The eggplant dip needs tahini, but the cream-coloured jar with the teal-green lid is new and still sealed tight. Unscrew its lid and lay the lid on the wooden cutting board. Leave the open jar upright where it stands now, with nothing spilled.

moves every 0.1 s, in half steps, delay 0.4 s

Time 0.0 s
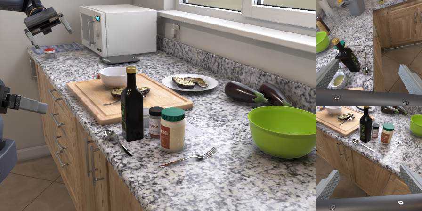C521 R429570415542548577590487459110e332514381 L411558544554546429416536460110e324522532

hold
R503502503 L505500497503502499500
R509504511499502502500 L513500493505502497500
R522508524499506502500 L529500488509506497500
R534514538499508504500 L543500482514510496500
R550520553498510506500 L562500475521512494500
R563526566498514506500 L579500468528516492500
R569530574496516505500 L590500465531518489500
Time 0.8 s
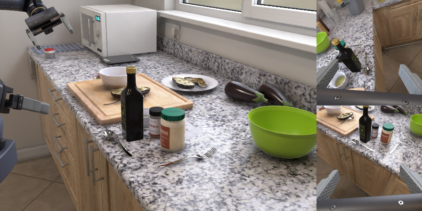C521 R431570417542549576590488458110e333514381 L413559543553547430416538462110e324522532

R573532582496518507500 L597502463533520489500
R575530582498518508500 L597502463533520487500
R577530583498518508500 L598500462533520487500
R574532580496516507500 L595500463533518489500
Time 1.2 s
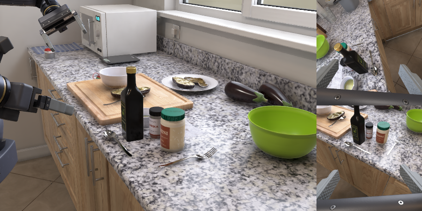C521 R442575429546552572587491451110e341514382 L427559538548556433415547478110e332519535

R572530579496516507500 L595498465533518489500
R574530580498518506500 L597498463533520487500
R575530580498518506500 L595498463533520487500
R575532582496518507500 L595500463533520487500
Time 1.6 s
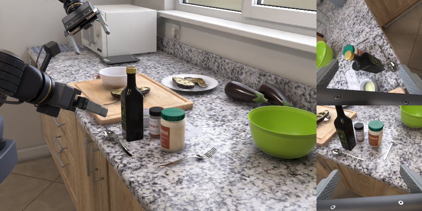C521 R460583448552557564580495440110e361516390 L451559529543569442418557506110e351515537

R574530580496518507500 L595498465531518487500
R571530581498518508500 L597498465531518487500
R569528574498518506500 L590496465531518489500
R561526567496516505500 L582496467528516490500
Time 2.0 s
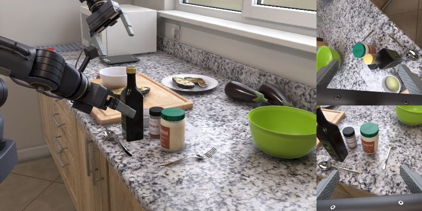C521 R474589463555561557573497432110e373520402 L469559522542577452424559529110e365513536

R550520555497512503500 L567496473524514491500
R536512540499508502500 L548496480517510493500
R523508526499506502500 L529498486512506495500
R513504512 L515498492
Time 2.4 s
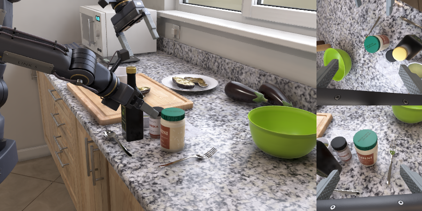C521 R491596481558566548564500423110e386531430 L491559515542584466435554554110e388515529

L504498495503502499500
hold
L496498499
hold
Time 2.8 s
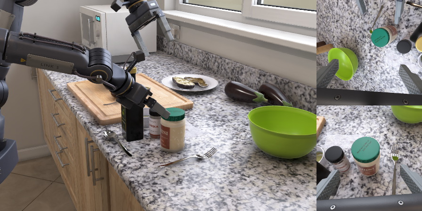C521 R497599488559567545560500420110e389538439 L499559512543586471440551562110e395517525

hold
R496498499 L496496499
R494496498 L494494498
hold
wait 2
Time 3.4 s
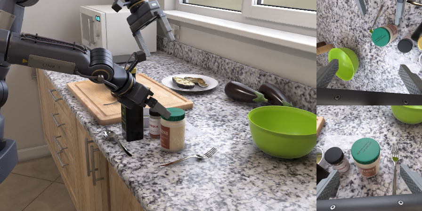C521 R497599487559567545560500420110e390538439 L499559512543586471441551562110e396517525

R500504500503500497494 L499504497502502501500
R503510503504500493488 L500510494505506504500
R508518509510496488500 L501522490508512507500
R512528514514494483486 L504532489512516510500
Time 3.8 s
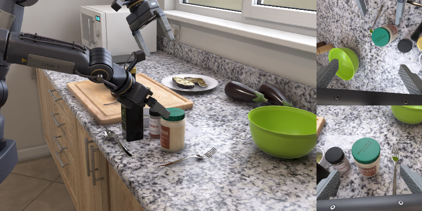C521 R496599487559567545560500420110e389538439 L499559512543585471441551562110e395517525

R518538516519492479500 L506542487515520513500
R519542521520492477500 L507546485519524514500
R519540519520492477500 L507544485519524514500
R517536520519492479500 L506542487517522514500
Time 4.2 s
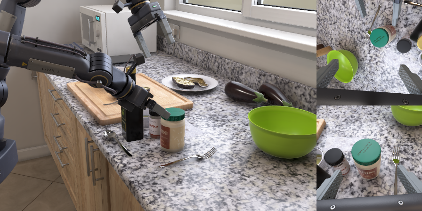C521 R498602489562561549562500421092e393540434 L500562511539588473443546568110e400519523

R519532519519492479500 L508544488517522514500
R524528522517494478500 L509552486518524516500
R530528524517496480500 L514564481520526517493
R533524527513496485500 L518576476520526517500
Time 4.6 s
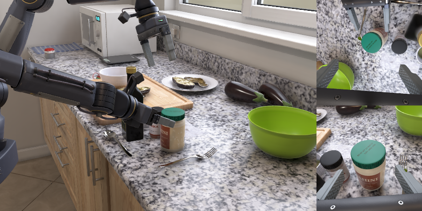C521 R502611494567544559566501425092e407555414 L502572508525594479451532581110e409523519

R531522529509498490500 L519582474519526514488
R526518529506500494500 L518576476517524514500
R519514525506500495500 L515562479513518511500
R514508517 L511544485510512507500
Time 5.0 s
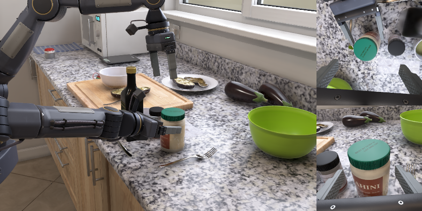C521 R508617499570528566569500427092e415581406 L505584505512599488464515592110e421532513

R506502506503500497500 L503524490505508504500
R499498502 L499508496
hold
hold
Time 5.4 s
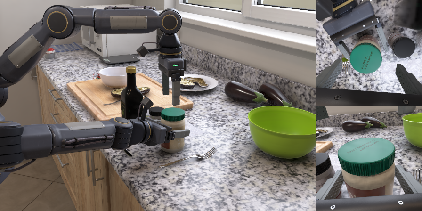C521 R514621504571522567569500428092e415590414 L509599500501600498478502597098e430542507

R498498499500500500460
R498498499500500500460
R496498499500500500460
L496498499
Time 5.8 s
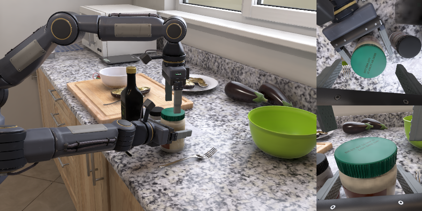C521 R515621505571521568569500428092e415592414 L510601500500600500480500598098e431543506

R496498499500500500460
R496498499500500500490
R496498499500500500490
R496498499500500500490
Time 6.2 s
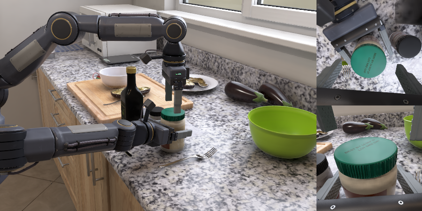C521 R515621505571521568569500428088e415592415 L510601500500600499480501598098e431543506

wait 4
L498510499502500501496
L498524499502500501493
L498532499
L496528501
L496518499
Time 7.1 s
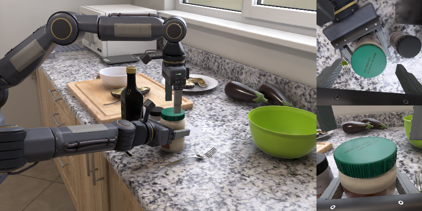C521 R515621505571521567569500428076e415592415 L510601500500600499480501598098e431543506

hold
hold
L496496499500500500460
L496496499500500500460
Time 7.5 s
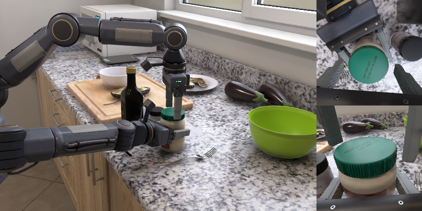C521 R515621505571521567569500428076e415592414 L510608500499600500480500598091e432544506

L496498499500500500460
L496498501501500498490
L496498501501496498490
L497498501500480500490
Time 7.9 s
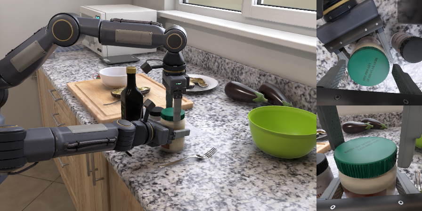C521 R515621505571521568569500428076e415592415 L510608500499600500480500598073e432544506

L498498499500458500500
L498498499500424500500
L496498499501396498500
L498498499501384498500
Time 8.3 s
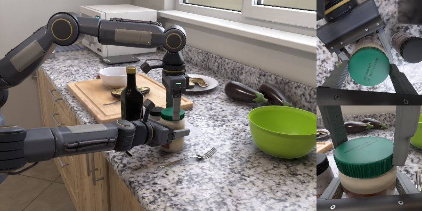C521 R515621505570521568569500428076e415592415 L510608500500600500479500598072e431543506

L498498499500384500500
L498498499500384500500
L498498499501384498500
L498498499503386499500
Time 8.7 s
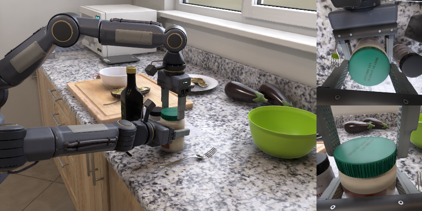C521 R515621505570521568570500428076e415592415 L510608500500600500429500571072e431544504

L498498499503386499500
L497498501501384498500
L497498501501384498500
L497498501502384501500
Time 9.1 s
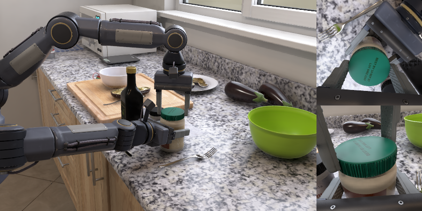C521 R515621505570521568569500428076e415592415 L510608500500600499400500505072e431544502

L498498499502392501514
L498498499502428501500
hold
hold
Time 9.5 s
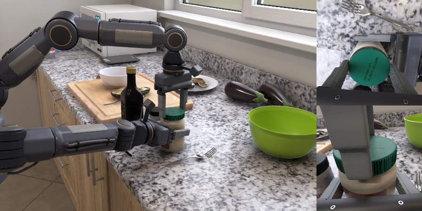C521 R515621505571521568569500428076e415592415 L510608500500600499428499430072e431544499

L496498499
hold
L496498499501508498500
L496498499501546498500
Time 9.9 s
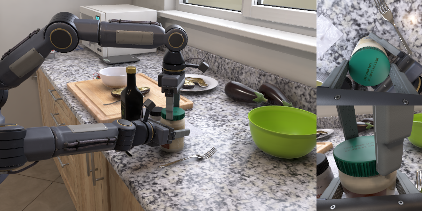C521 R515621505571521568569500428076e415592415 L510608500500600500472499404080e431545497

L496498499500588500500
L496498499500610500500
L496498499500614500500
L497496497500614500500
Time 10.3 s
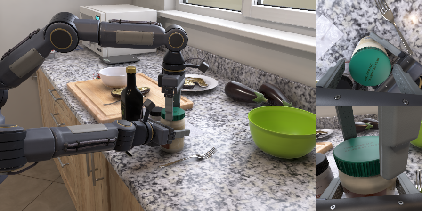C521 R515621505571521568569500428076e415592415 L510608500500600500470500405086e431544497

L496496499500614500500
L496498499500618500500e504506508
L496498499500618500500
L497498497500616500500
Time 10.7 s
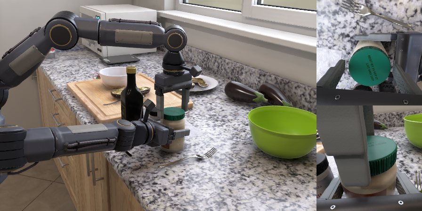C521 R515621505571521568569500428076e415592415 L510608500500600500410500456086e431544501

L498496499500616500500
L496498501500616500500
L496498499500614500500
L496498499500616500500
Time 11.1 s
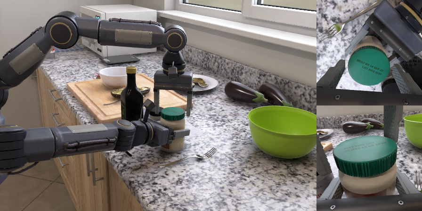C521 R515621505571521568569500428076e415592415 L510608500500600500407500537086e431544503

L498498499500614500500
L496498499500614500500
L496498499500614500500
L496498499500616500500
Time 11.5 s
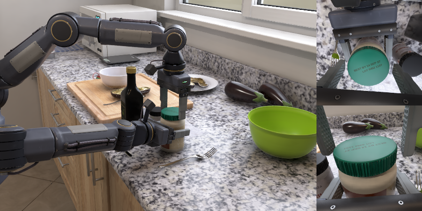C521 R515621505571521568569500428076e415592415 L510608500500600500465500594086e431544506

L497498497500616500500
L496498499500614500500
L496498499500606500500
L498498499501570498500
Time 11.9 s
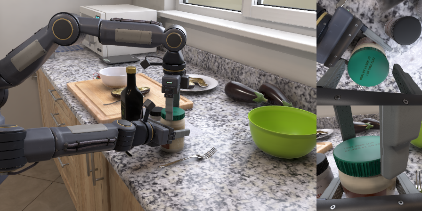C521 R515621505571521568569500428076e415592414 L510608500500600500535500594086e432544508

L498498499501526498500
hold
L497498497500500500460
L497498497500500500460
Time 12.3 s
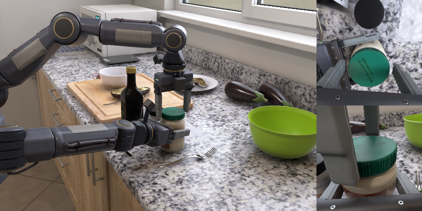C521 R515621505571521568569500428076e415592414 L510608500499600500595500532086e432545511

L496498499500500500460
L496498499500500500460
L496498499500500500490
L496498499500500500490
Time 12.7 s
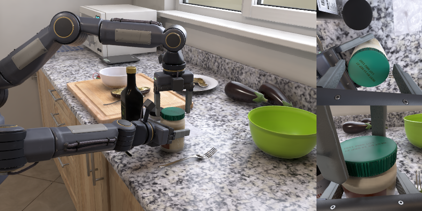C521 R515621505571521568569500428076e415592414 L510608500500600500596500527086e432545511

L496498499500492500490
L496498499500454500500
L498496499500410500500
L498496499500390500500
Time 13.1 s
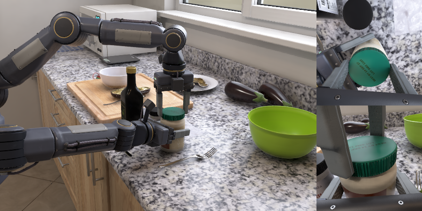C521 R515621505571521567569500428076e415592415 L510608500500600500596500527071e432545511

L498496499500386500500
L498496499501386498500
L498496499501384498500
L498496499501382498500
